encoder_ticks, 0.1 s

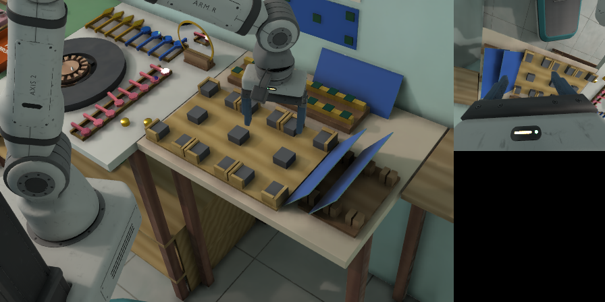R joints 68 15 110 3 58 -66, 240 -415 241, 2 6 -100, 5 100 6, 92. Torso joints 523. Base. Camera -525 -578 962, 67 23 -71, 22 -97 -11
2817,2217,3297,2078,2713,1294,92,523,0,0,2048

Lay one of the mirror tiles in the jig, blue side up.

2853,2307,3213,2129,2776,1284,52,523,0,0,2048
